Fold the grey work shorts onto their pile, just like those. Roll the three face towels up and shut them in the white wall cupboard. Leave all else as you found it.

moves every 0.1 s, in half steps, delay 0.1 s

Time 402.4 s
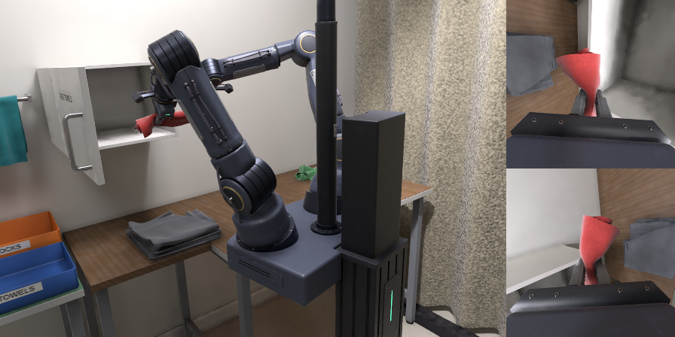C517 R441553597461564566533577445018e541502570 L412554580461564566467423555017e456503467

hold
hold
hold
hold
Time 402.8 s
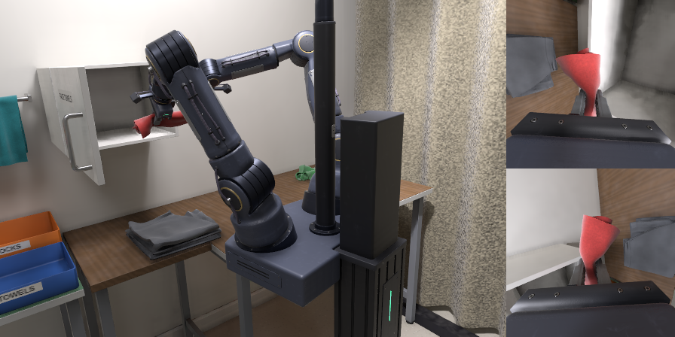C517 R440553597461564566533577445018e540502570 L411554580461564566467423555017e455503467

hold
hold
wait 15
B499506502
B497520506
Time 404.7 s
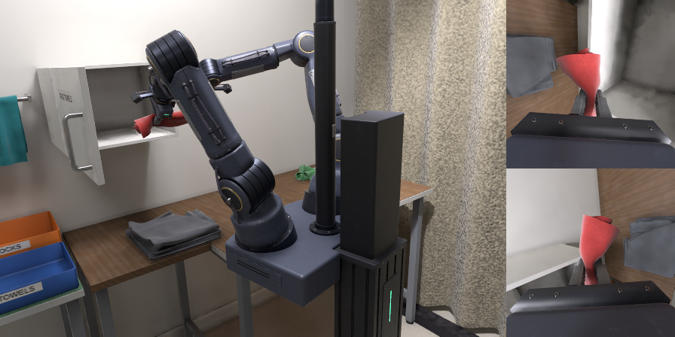C517 R440553597460564566533577445018e540502570 L411554580460564565467424555017e455503466

B495535510
B493544513
B493544514
B494535511
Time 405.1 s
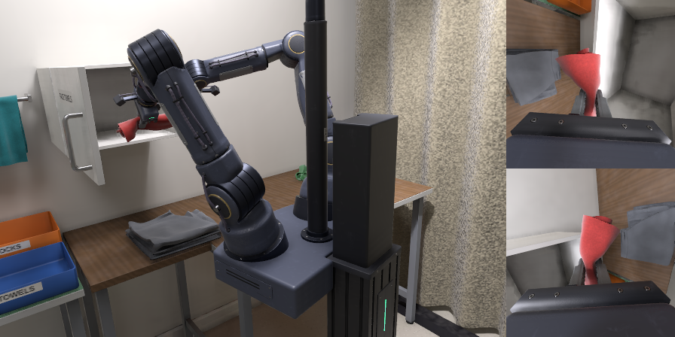C517 R427553579458564564535577446018e528502557 L398554561458564564465423554017e447503450

B497519506
hold
hold
hold
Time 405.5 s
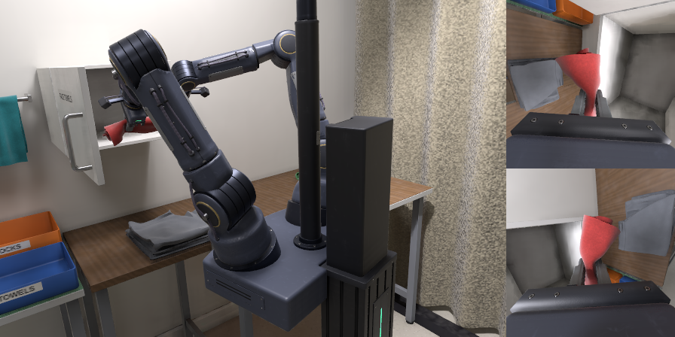C517 R424553576458564564535577446018e525502553 L396554557458564564465423554017e444503446

hold
hold
hold
hold
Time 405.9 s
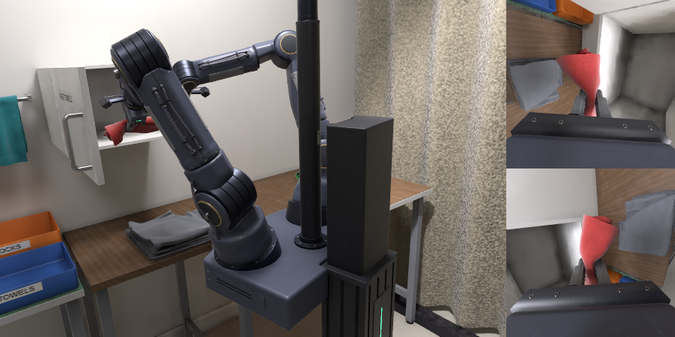C517 R424553575458564564536577447018e524502553 L395554556458564564465423554017e444503445

hold
hold
R487498512 L487498512
R472498526502500501500 L471496524502498501500
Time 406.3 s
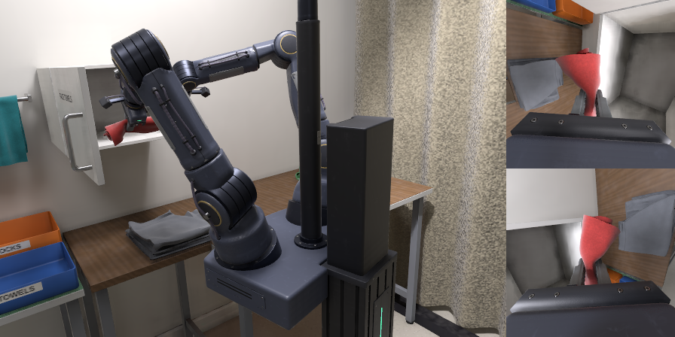C517 R423553576458564564535577447018e524502553 L394553557458564564465423554017e443503446

R460500536 L461498533503498503500
R462498535505498503500 L463498533505498503500
R465496532 L465496530
R466496534503498503500 L465494532503500503500
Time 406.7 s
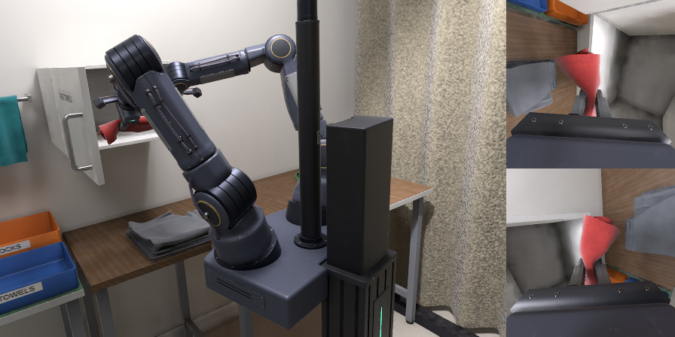C517 R414553583456562565535578449018e517505554 L386553564456562565465422552017e438505453

R464496535 L463496533503500503500
R464498537502500501500 L463498533505498503500
R466498534505500503500 L465498532
R466498536505498503500 L465496532505498503500
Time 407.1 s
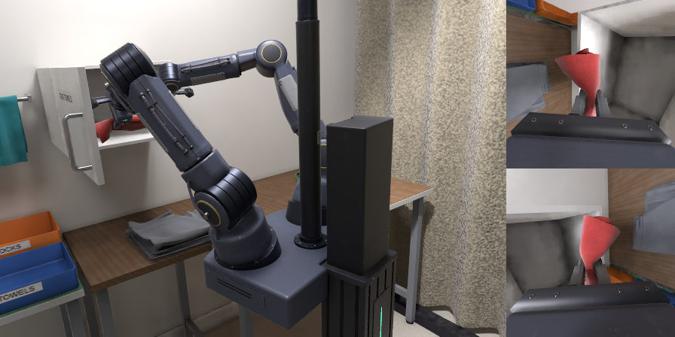C517 R406553590456561566534580450018e510508556 L378553571455560566466420550017e432509459

R464498537505498503500 L466496534
R466498536 L466498534503498503500
R466498534503500503500 L466498534503500503500
R466498536503500503500 L466498534505500503500
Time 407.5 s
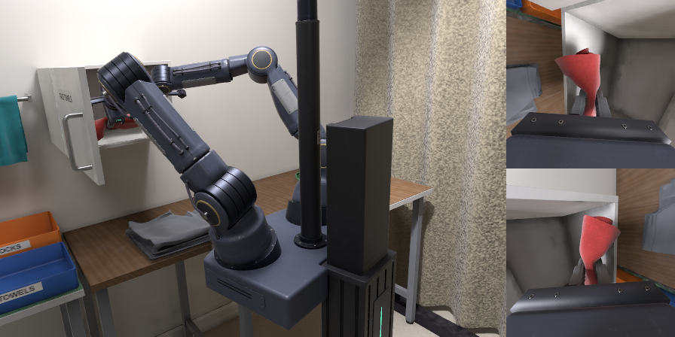C517 R398553598454558567533581452018e504513557 L370553579454558567467419548017e428514467

R466500536505498503500 L464498535505498503500
R470500533 L468500534505498503500
R481498522502500501500 L481498520
L495498505
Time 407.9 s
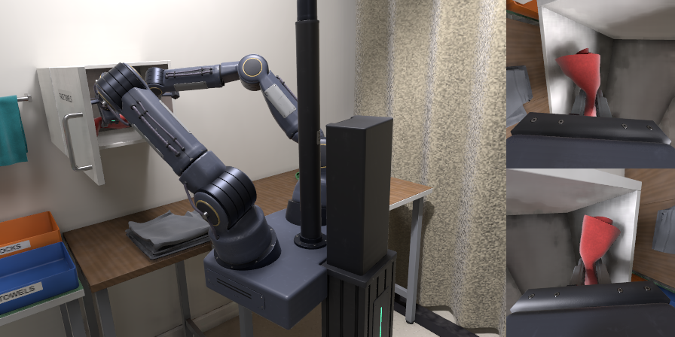C517 R391553605453557568532582453018e498518559 L364554585453556568468417546017e424518473

hold
hold
hold
hold
hold
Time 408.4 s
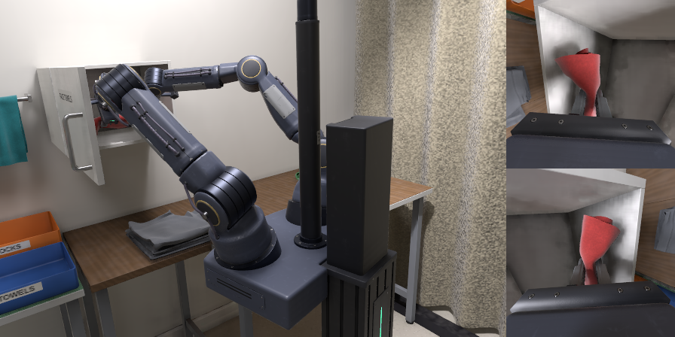C517 R391553604453556568532583454018e498518559 L364553585453556568468417546017e424518473

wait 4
R492498510502500501500 L491496511
R479500522 L477498523
R473502530502500501500 L471502531502500501500
R473502530 L473502530
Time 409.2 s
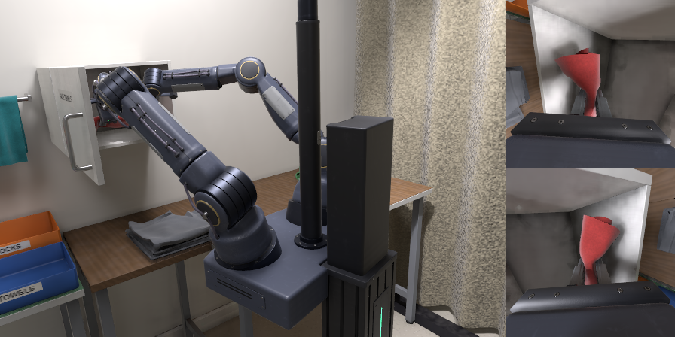C517 R388553607453555568532583454018e494522559 L360553588453556568468417546017e422522478

R477500529 L476498527
R479500530502500501500 L477498529
R476502535 L475502536
R474504540 L474504540
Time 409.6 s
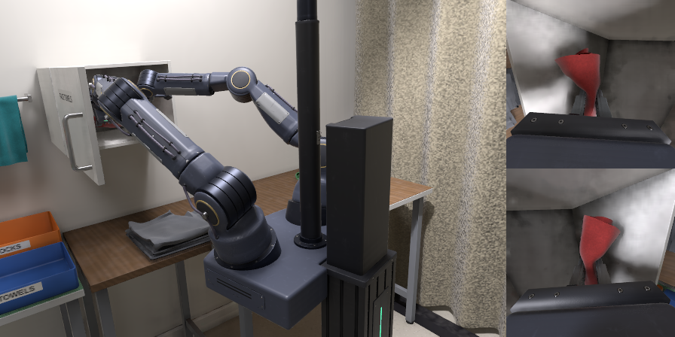C517 R383554614452554569531584455018e487529560 L355554594453555569468417545017e420529486

R474508540 L474506540
R477510537 L476508535
R483510529 L481512528
R489514522 L487516520
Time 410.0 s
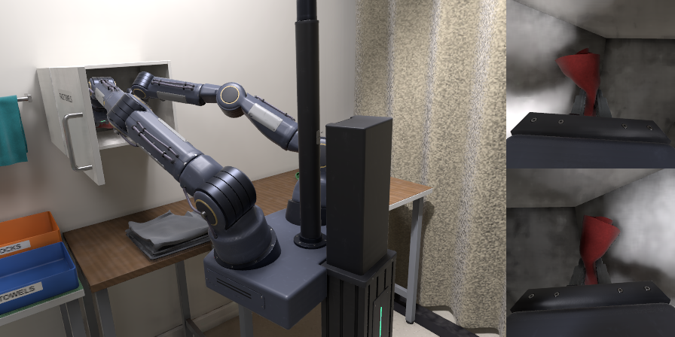C517 R377556622452555569531584455018e477543559 L349556603453555569468417545017e420540499

R494522510 L492524510
R501530502 L501528502
R506520500501500502497 L503520497
hold
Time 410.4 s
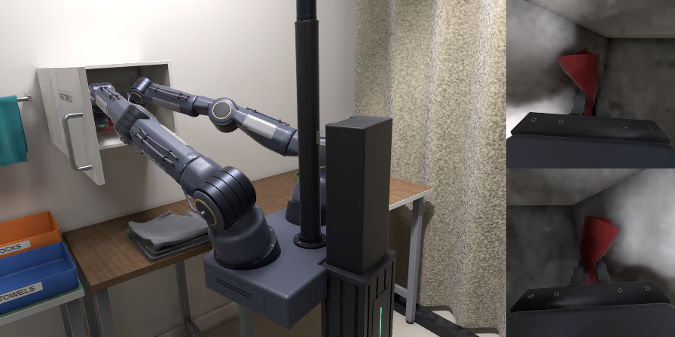C517 R375561624452554569531584455018e476546560 L347561605452555569469417545017e419543501

hold
hold
hold
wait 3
R509498495
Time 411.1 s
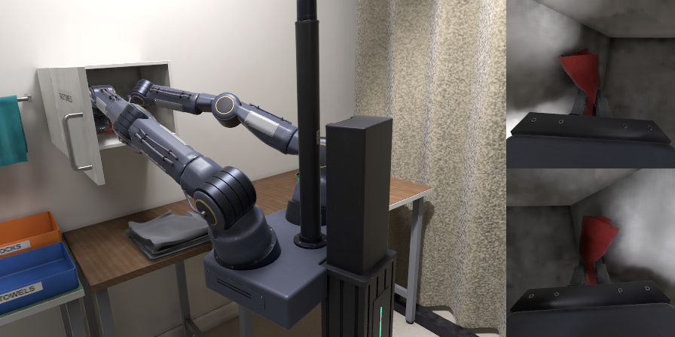C517 R375561624452554569531584455017e477545560 L347561605452555569469416545017e419543501

L505496495
hold
hold
L501500498
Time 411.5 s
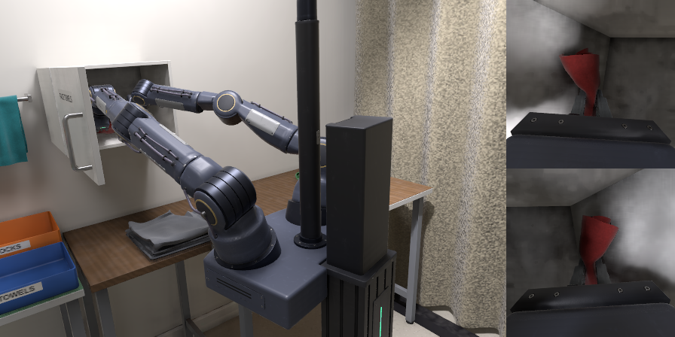C517 R375561624452554569531584455017e478544561 L348561605452555569469416545017e419543500

hold
hold
R506500498 L503500497
R507504496 L505504495
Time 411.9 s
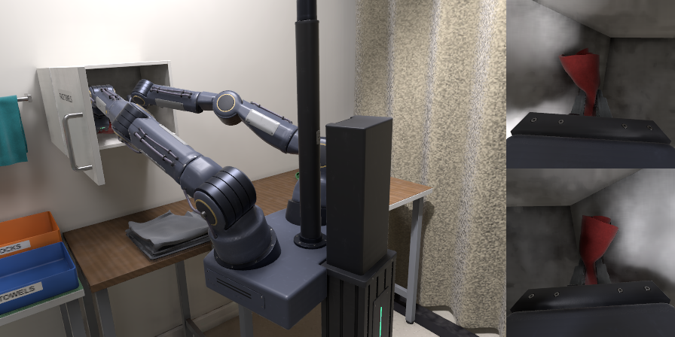C517 R375562624452554569531584455017e478543561 L347561605452555569469416545017e419543500

R509508495499500498500 L507508494
R509508495 L507508494
R509510495 L505510495
R509510495 L504510493
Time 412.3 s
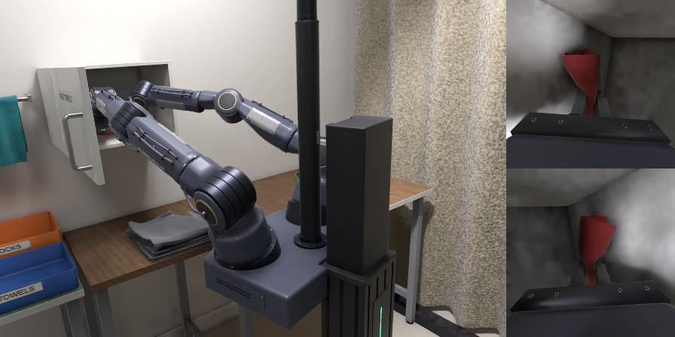C517 R376564623452555569531584455017e479541562 L348564604452555569469416545017e418541498

R509508494499500498500 L506510492
R509508494 L506508492
R507510494 L504510493
R507510496 L505508495498500501500
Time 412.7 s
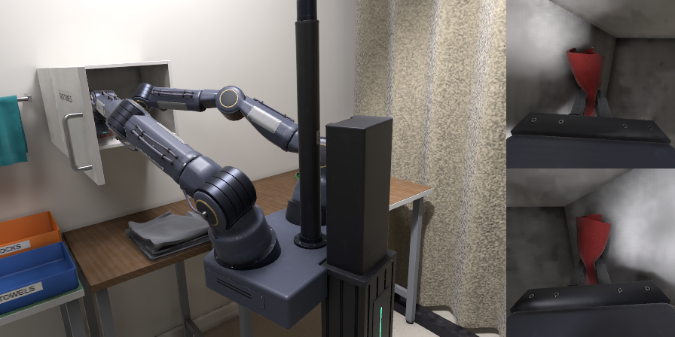C517 R377566622453555568532583455017e481540562 L349566603452555569469416545017e418540495

R507506496 L505506495
hold
hold
hold
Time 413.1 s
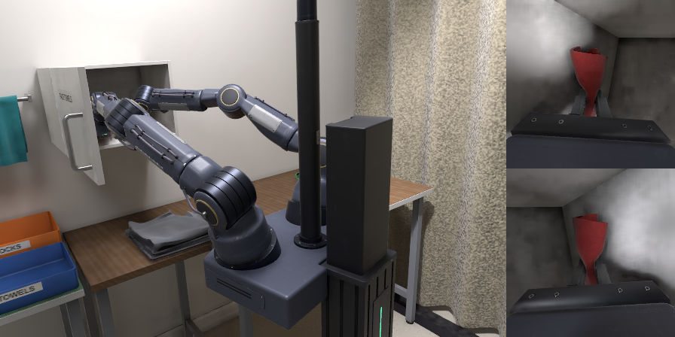C517 R377567622453555568532583455017e481539562 L349567603452555568469417546017e417539495

R502494501498500499510 L500492500499500498510
R502488501495500497520 L500488500497500497520
R503486503495500497500 L500486500497498497500
R502488501496500499530 L500486500497498497531
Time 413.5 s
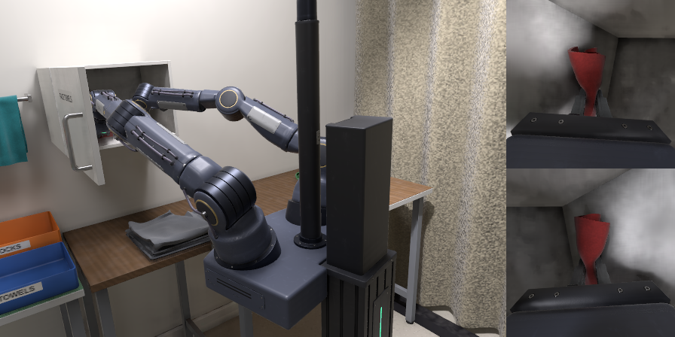C517 R377565622453558567533582453017e480542562 L348565603453557567467418547030e418541497

R502488501498500499500 L502488501
R502490499498500499526 L503490503498500499513
R502492499498500499500 L503492503498500499500
R504496499498500499500 L502494501498500499500
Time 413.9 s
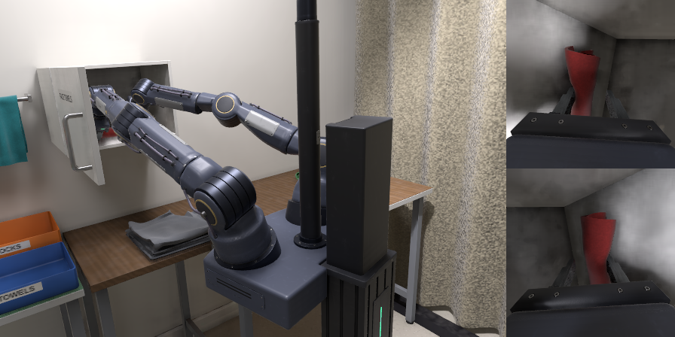C517 R376563623454560566534580451058e476547560 L348563604454559566465420548058e420544502

L504494499498500499500
L506496498
R507498496
Re493510498
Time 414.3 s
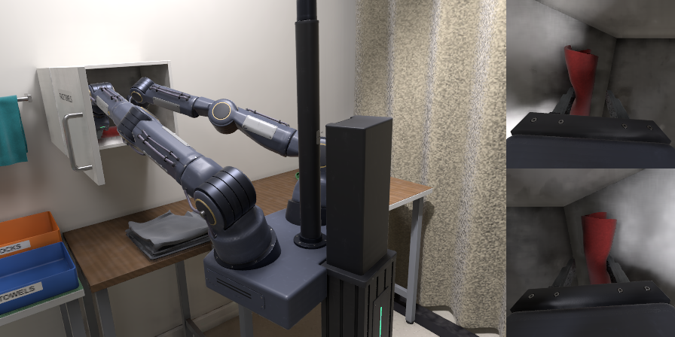C517 R376563623454560565534580450058e474549559 L348563604455560566465420549058e421545504

hold
hold
hold
hold
hold
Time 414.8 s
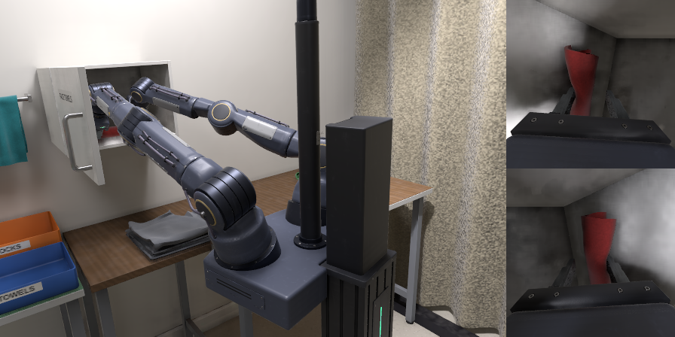C517 R376563623454560565534580450058e473551558 L348563604455560566465420549058e421546505

hold
R509498489500500500500 L511498487
R517498479 L518498476501500502500
R526496472 L522496467
R525498470 L525498470
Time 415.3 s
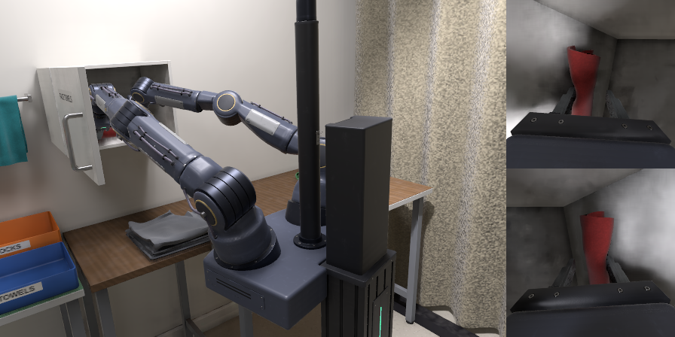C517 R378563620454560566534580451058e481540562 L350563600454560566466420549058e419538495

R522502473500500500500 L524500473502502499500
R521502471e524460496 L521502471
R521500471 L521500471501500502500e494476462
R521498471501500502500 L521498471e497478466
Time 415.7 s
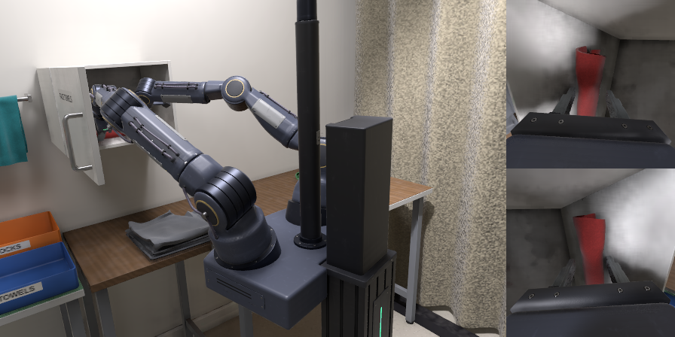C517 R382563615454560566534580451058e487530561 L354563595454559566466419548058e418531486

R521500471 L522498473e502480470
R520498474 L520498476
R514498484502500499500 L514498484
hold
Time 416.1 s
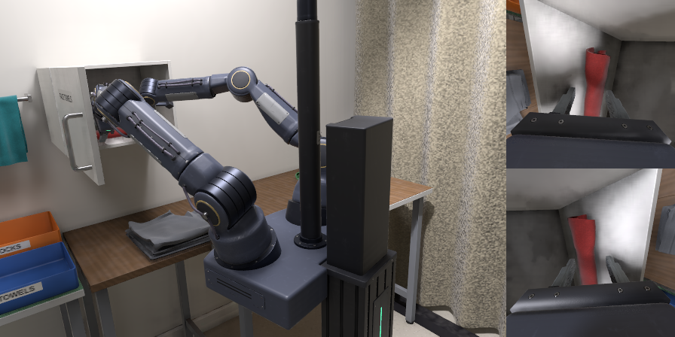C517 R386563610454559566533581452058e491525560 L358563590454559566466419548058e419526480

L502500499500502500500
hold
L504498499
hold
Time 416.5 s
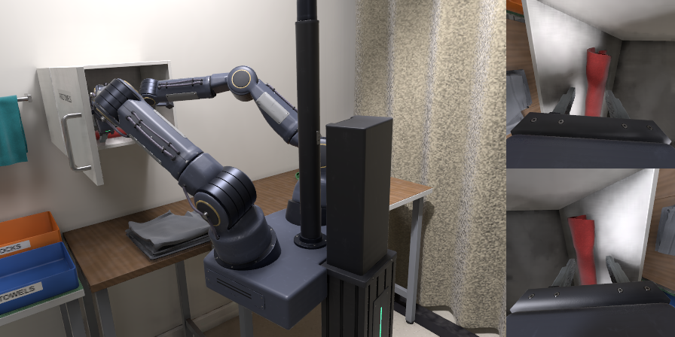C517 R385563610454559567534581452058e491525560 L358563590454559567467419548058e419526480

hold
R502498499
R500496500 L502498501
hold
hold
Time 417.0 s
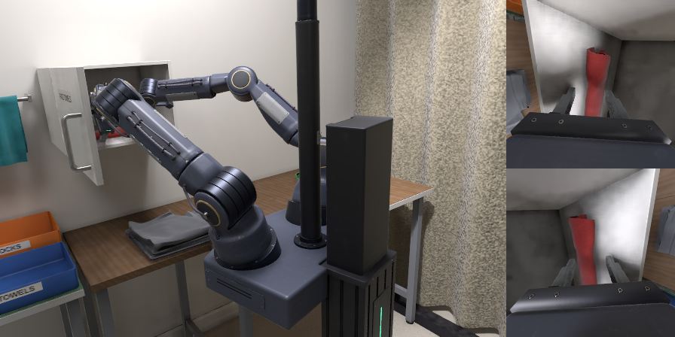C517 R385563610454559566534581452058e490525560 L358563590454559567467419549058e419527480

hold
R506498498500500500497 L503496497501498502497
R506500498
hold
L504500501
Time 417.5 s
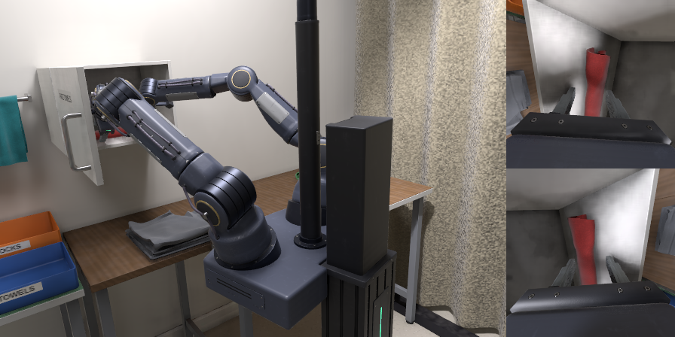C517 R385563610454559566534581452058e491525560 L358563590453558566467419548058e419526480

R501506502501500502500 L501506504502500499500
R499514504502500501497 L502514506502500501497
R498520507502500501500 L498518507503500503500
R498520509503500503497 L498516507503500503497
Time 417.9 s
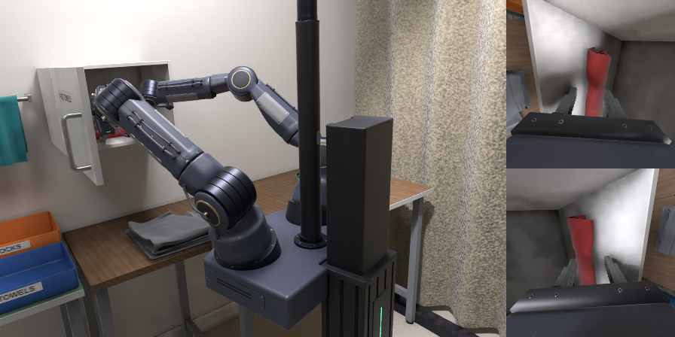C517 R385564610454558567533582452051e490525560 L357564591453557567467418547051e419526481

R495522512 L495518512502500501500
R492522517502500501497 L492518515502500499497
R489522522 L489520520
R486520526502500501497 L485518523501500502497
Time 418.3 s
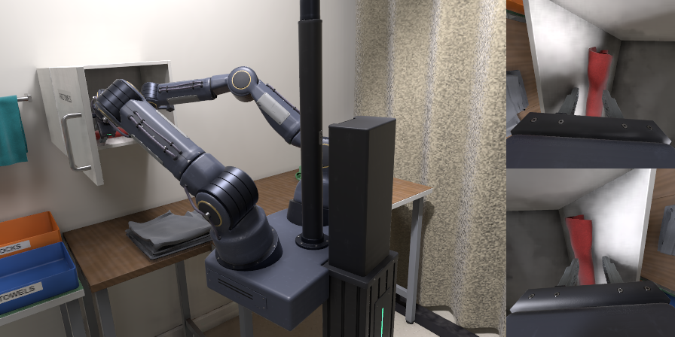C517 R385565610453556568532583454044e489526560 L357565591452556568468417545045e419528482

R484522531 L484518525
R485518529501500502497 L483516523501500502497
R484520531 L482516526
R484518531502500501497 L484514525502500499497
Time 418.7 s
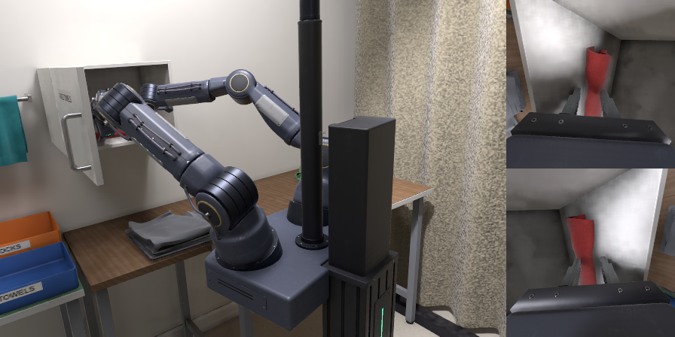C517 R383565613453556568532583454037e487529561 L355566594452555568469417545037e418531485

R484518531 L482514526
R484514531502500501497 L484510525501500502497
R482516532 L483510528501500502500
R483512529502498501497 L484508525502500501497
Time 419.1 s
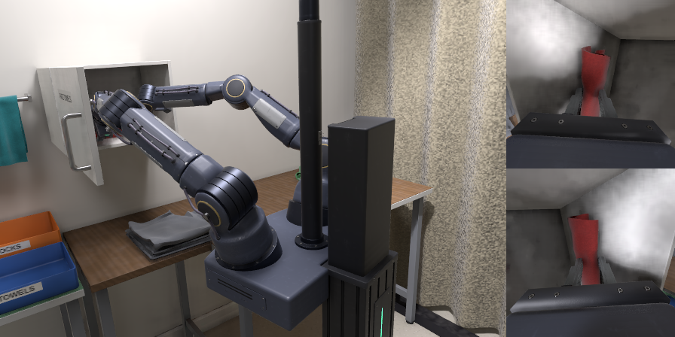C517 R381566617453556569531583454029e484533561 L352566598452555569469416545031e417535489

R481512530 L482508526
R485510529501500502497 L484506525501500502497
R489510522
R497506511502500501497 L498504509500500500497
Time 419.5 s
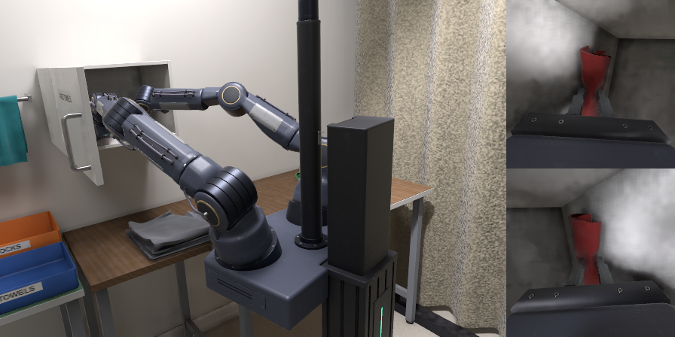C517 R377567621453555569531583454023e481539562 L349567602452554569469416545024e417540494

R500506506
R502504506500500500497 L501500502501500502497
hold
R502502501500500500497 L502498499502500499497
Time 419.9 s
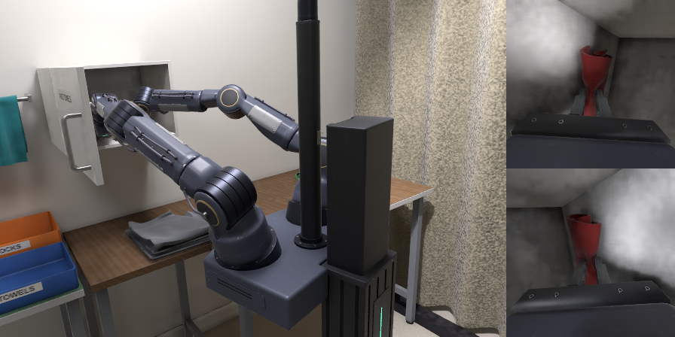C517 R377567622453555569531584455017e481539562 L349568603452554569469416545019e417540495

R502502501
R502500499501500502497 L501498498500500500497
hold
R504498499500500500497 L503498497501498502497
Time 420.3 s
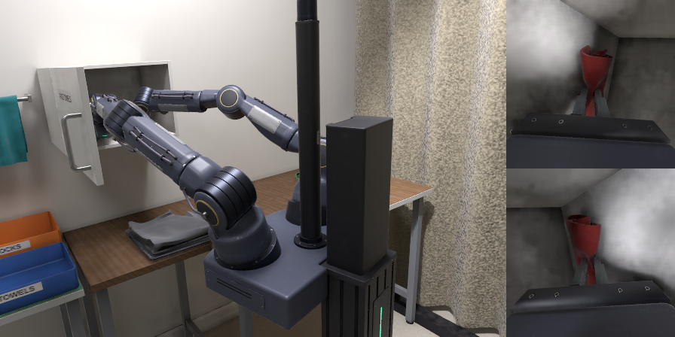C517 R377568622452555569531584455012e481539562 L349568603452554569469416545014e417540495

hold
R504498499500500500497 L504498499500500500497
hold
hold
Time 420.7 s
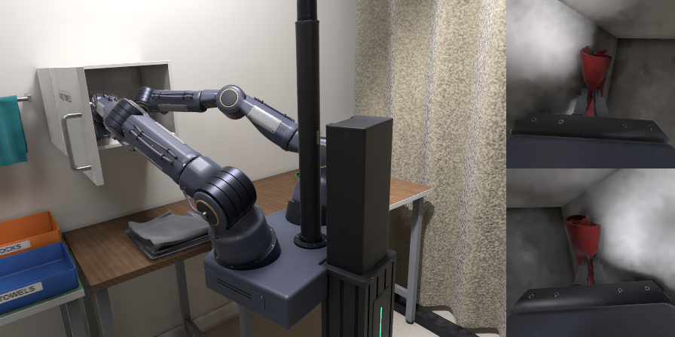C517 R377568622452555569531584455008e481539562 L349567603452554569469416544011e417540494

hold
hold
R504500499 L501500498
hold
hold
R504500499
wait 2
R515496486 L512498484
R523494471 L523494471
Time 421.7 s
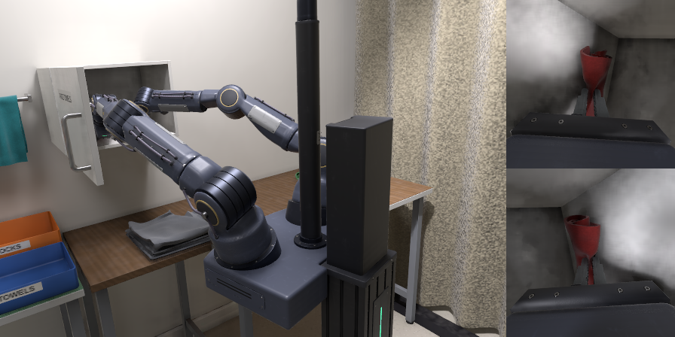C517 R377568622452555569531584455008e482537562 L349568603452554569469416544011e417539493

R529490463 L529490461498500501500
R530490465 L529488463
R528486467498498499500 L527488468498500499500
R528484467 L527484468
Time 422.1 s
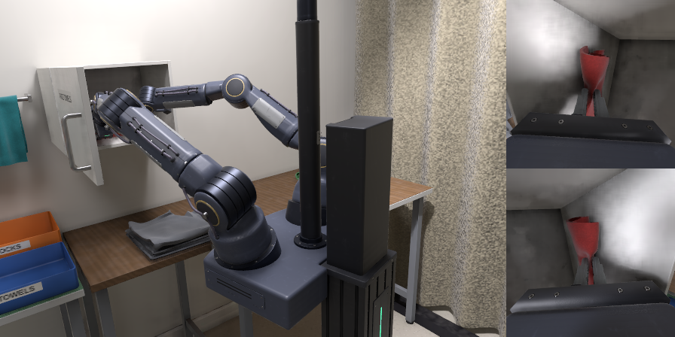C517 R382566615452555569531584455008e488528560 L354566596452555569469416545011e418530484

R528480467498500499500 L529480469498500499500
R529478469497502497500 L529476469498500499500
R530476471 L530474471497500497500
R526476474498500499500 L526476474
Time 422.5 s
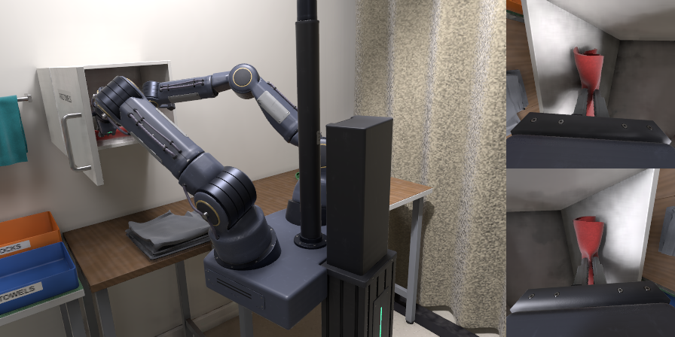C517 R387562609453557568532582453008e494521558 L359562589452556568468417546011e421523478

R519484485 L519484485
R509492494 L509492494
L502498499498502501500
hold
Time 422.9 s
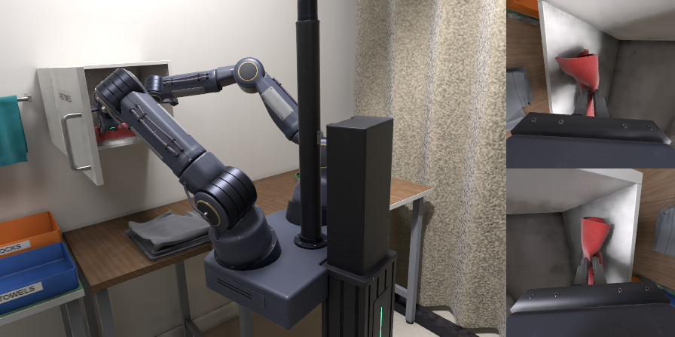C517 R390560606453557567533582453008e496519558 L362560587453557567467418547011e422521476

hold
hold
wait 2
L502496499
hold
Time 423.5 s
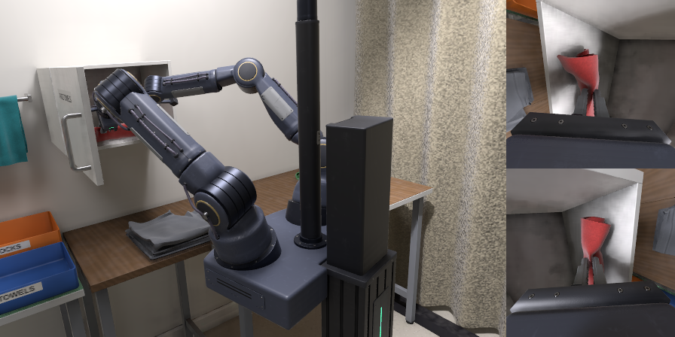C517 R390560606453557567533582453008e496519558 L362560587453558567467418548011e422521476

hold
L504498499
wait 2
R497482505502500501500 L498482507502498501500
R491466513 L493468514
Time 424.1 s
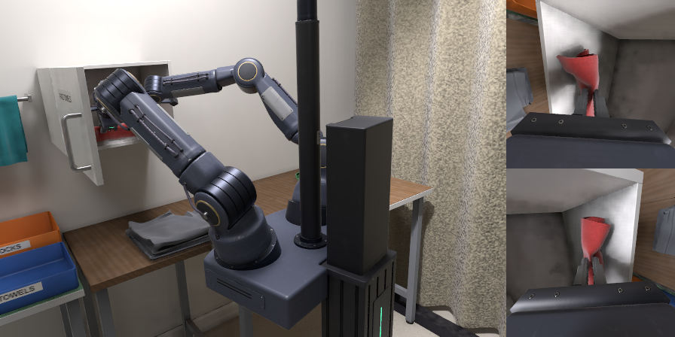C517 R390559607453557567533582453008e495519558 L362559587453557567467418547011e422521476

R486468518502500501500 L489470520502500501500
R483484523502500501500 L483484523503500503500
R480496526 L480496526
R477496531502500501500 L477496531502500501500
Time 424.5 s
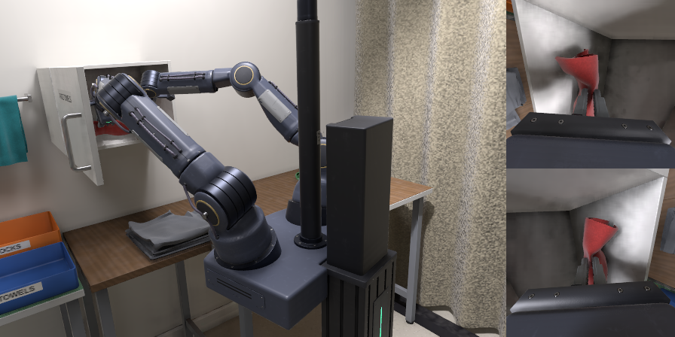C517 R386555611453556568532583454008e491524559 L358555592452555568468417546011e421525481

R476496533 L476494533502500501500
R474496534502500501500 L476496533
R476498533 L474500534
R476504533 L476504533
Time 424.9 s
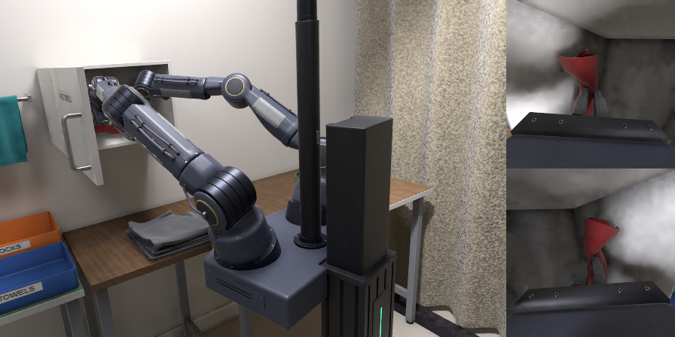C517 R380554618453555569532583455008e484533559 L352555599452555568469416545011e420533491

R477510531 L477510531
R483516528 L480516526
R490524517 L488524516
R498528509e500514508 L496528507
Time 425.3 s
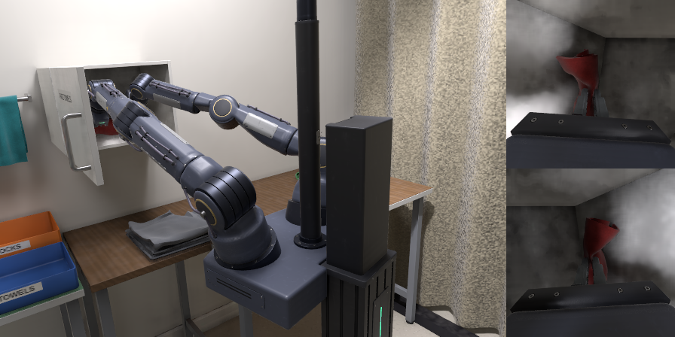C517 R375558624452555568532583455008e474550557 L347558605452555569469416545011e420543502

R505518503e512486515 L502518499
hold
hold
hold
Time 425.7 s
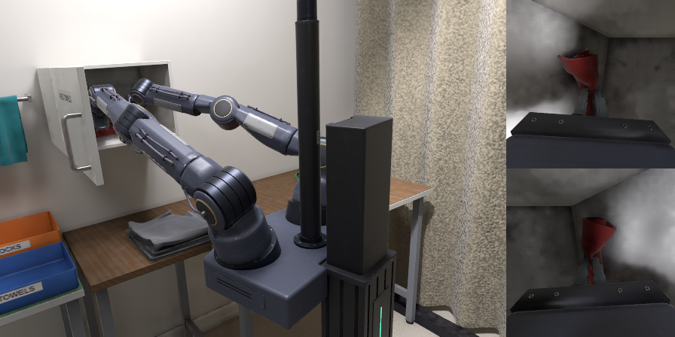C517 R375561625452555569532584455008e475547559 L347561605452555569469416545011e420543501

hold
hold
L505500496
R505498496
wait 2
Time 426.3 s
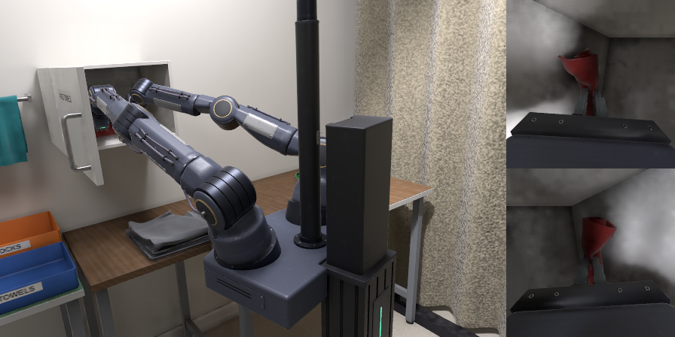C517 R375561624452555569532584455008e475547559 L347561605452555569469416545011e420543501

hold
R507502496501500502500 L505500495502500499500
R510504491 L508502492
R514506490 L509504489
R514506490 L512504491
